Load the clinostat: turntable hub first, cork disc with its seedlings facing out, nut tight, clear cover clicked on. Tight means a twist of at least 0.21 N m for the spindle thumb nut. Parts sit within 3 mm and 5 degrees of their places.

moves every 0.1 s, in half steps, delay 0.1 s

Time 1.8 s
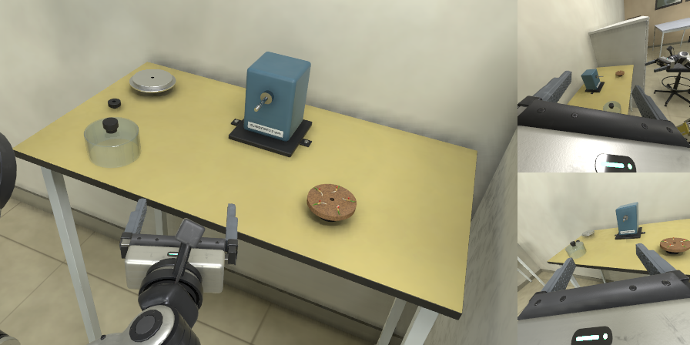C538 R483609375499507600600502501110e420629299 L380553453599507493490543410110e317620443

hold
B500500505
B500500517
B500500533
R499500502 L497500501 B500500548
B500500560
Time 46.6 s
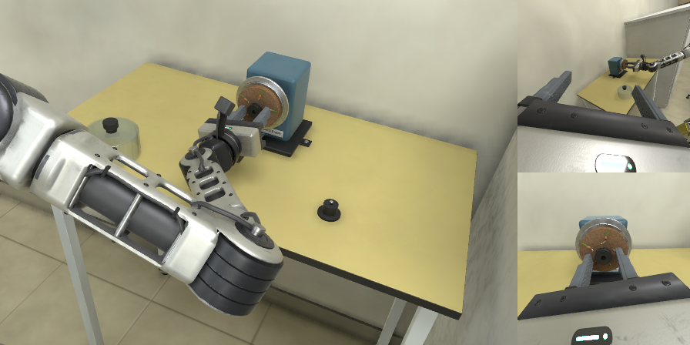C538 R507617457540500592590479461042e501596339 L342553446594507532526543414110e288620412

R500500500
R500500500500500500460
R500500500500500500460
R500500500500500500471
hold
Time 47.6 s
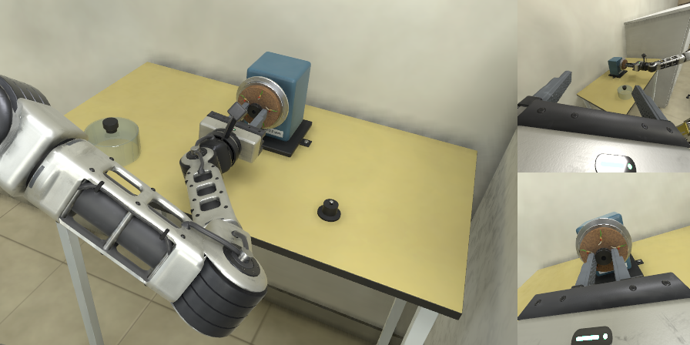C538 R507617457540500592589526462028e494606336 L342553446594507532526543414110e288620412

R500500500542500597500
R500500500542500597500
R502500501543500598500
R502500501543500598500
R502500501542500597500
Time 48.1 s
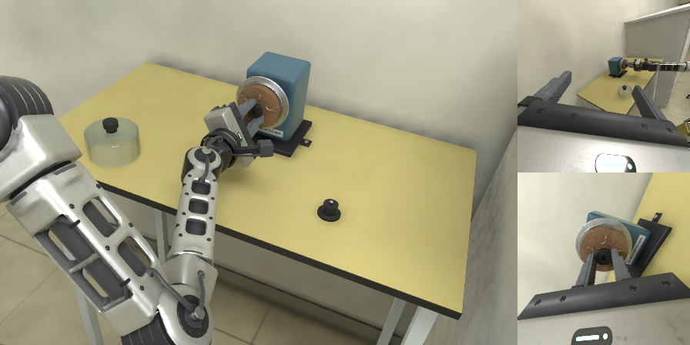C538 R507617457540500592537592484028e482620335 L342553446594507532526543414110e288620412

R502500501542500597500
R500500500542500597500
R502500501542500597500
R502500501542502597500
R502500501542502597500
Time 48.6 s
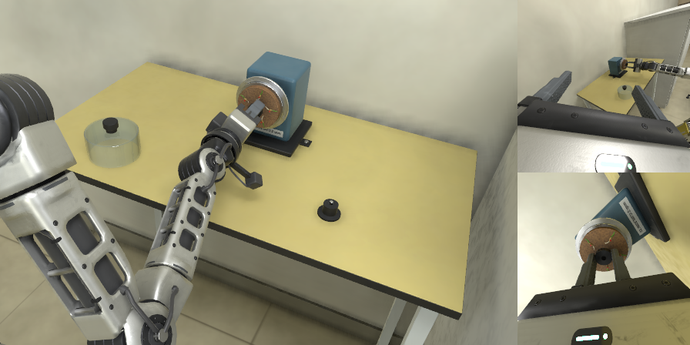C538 R507617457539500592450584521028e471629337 L342553446594507532526543414110e288620412

R502500501544500596500
R502500501544502596500
R502500501542502597500
R502500501542502597500
R502500501542502597500
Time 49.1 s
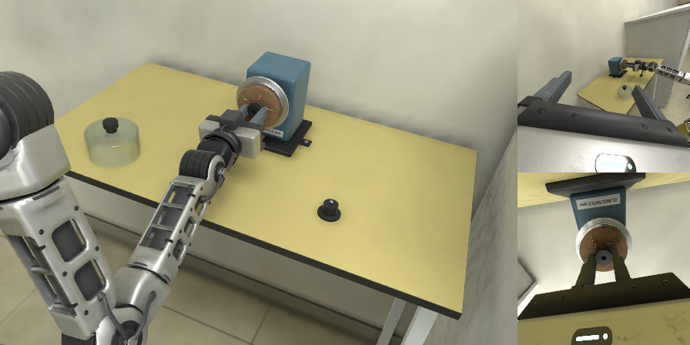C538 R507617457539500592409490539028e458637343 L342553446594507532526543414110e288620412

R502500501542502597500
R502500501542502597500
R502500501542502597500
R502500501542502597500
R502500501542502597500
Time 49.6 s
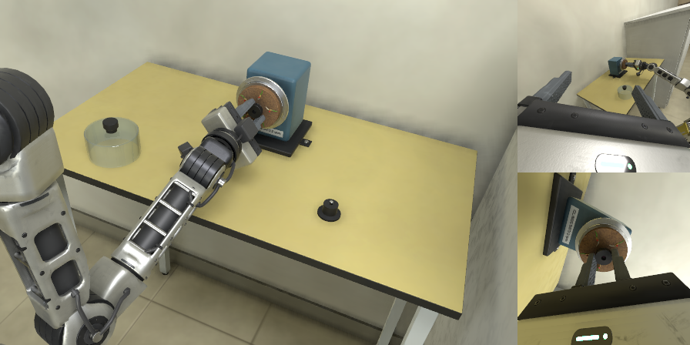C538 R507617457539500592457412518028e444642353 L342553446594507532526543414110e288620412

R502500501542502597500
R500500500542502597500e454504548
R500500500542502597500e483500518
R500500500542500597500e494500508
R500500500543500598500e498500504
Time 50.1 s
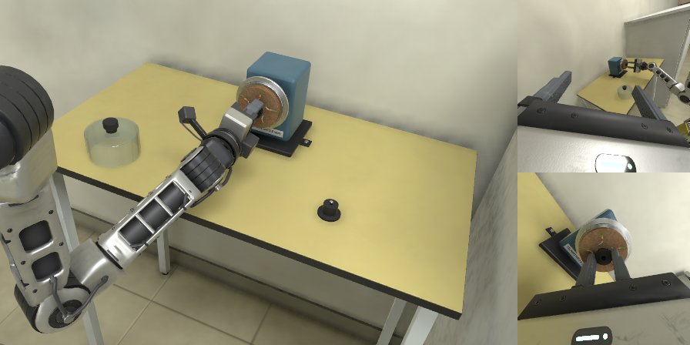C538 R507617457539500592544412481028e435643362 L342553446594507532526543414110e288620412

R500500500543500598500e499500502
R500500500542500597500e501500498
R500500500543500598500e501500498
R500500500543500598500e500500500
R500500500540500591500e501500498
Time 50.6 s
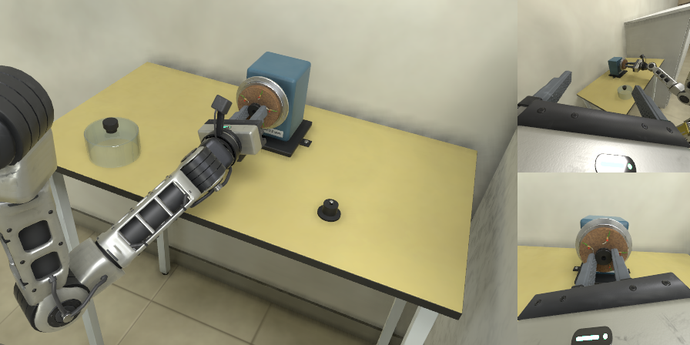C538 R507617458540500592590482461028e435643362 L342553446594507532526543414110e288620412

R500500500533500579500e499500502
R500500500524500553500e497500505
R500500500512500524500
hold
hold
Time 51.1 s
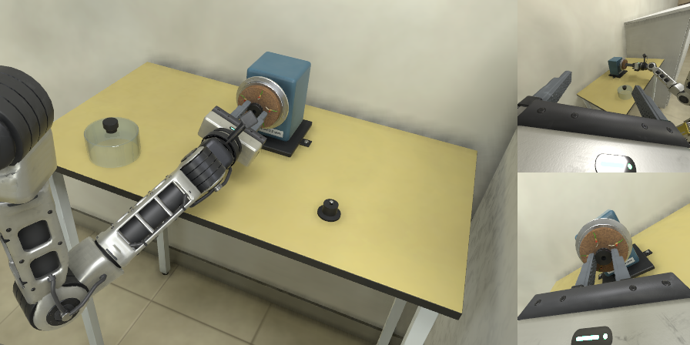C538 R507617458540500592586535463028e434643363 L342553446594507532526543414110e288620412

R500500500500500500514
R500500500500500500510
hold
hold
R500500500497500496500
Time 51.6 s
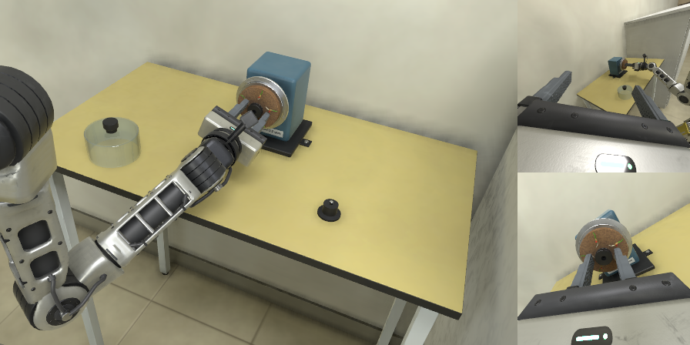C538 R507617458540500592586535463038e434643363 L342553446594507532526543414110e288620412

R500500500489500474500e506498492
R500500500478500448500
R500500500467500426500
R500502500461500411500
R500500500459500406500
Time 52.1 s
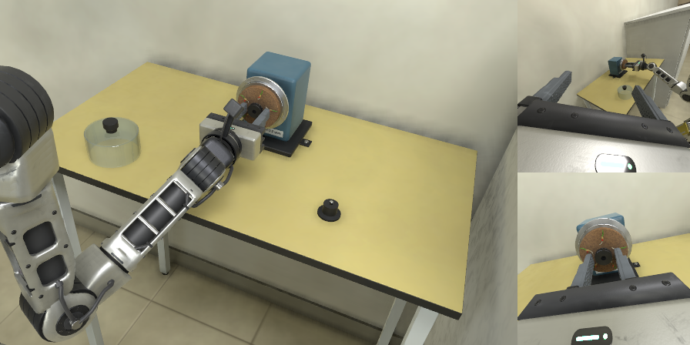C538 R507617458540500592591489461038e439643358 L342553446594507532526543414110e288620412

R500500500458500403500
R500498500458500403500
R500500500457500405500
R500500500459500406500
R500500500459500406500
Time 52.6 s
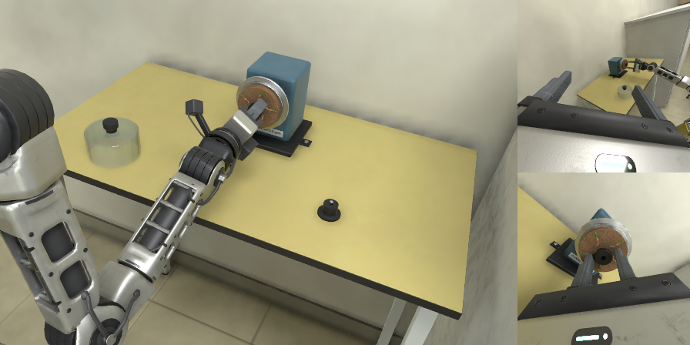C538 R507617458540500592543411482038e452640347 L342553446594507532526543414110e288620412

R500500500457500405500
R498500499457500405500e545476474
R500500500460500404500
R500500500459500406500
R500500500457500405500
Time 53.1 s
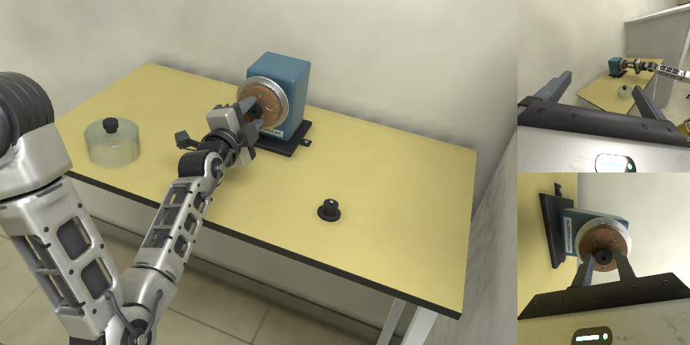C538 R507617458540499592457412518038e464634340 L342553446594507532526543414110e288620412

R500500500457500405500
R500502500457500405500
R501500498459500406500e544466485
R501500498459500406500
R500500500457500405500
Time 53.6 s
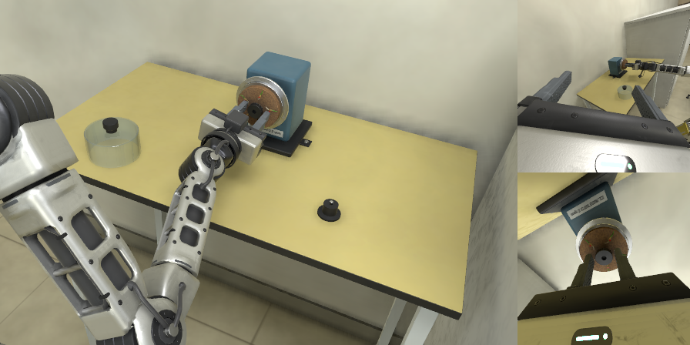C538 R507617457540500592409489539038e474627336 L342553446594507532526543414110e288620412

R500500500457500405500
R500500500459500406500e554450497
R500500500459500406500
R500500500459500406500
R500500500457500405500e555432511
